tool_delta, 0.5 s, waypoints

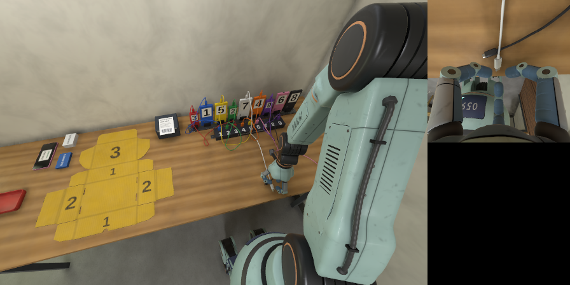R 268 687 263, 3 98 -18, 94 -9 -32, 26, tips 0 -21 133, 18 11 133, -18 11 133. Base. Camera 1509, 0 82 58, 100 0 0

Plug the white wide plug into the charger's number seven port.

R486504532482467506501t500500500i500500500m500500500 B500500500
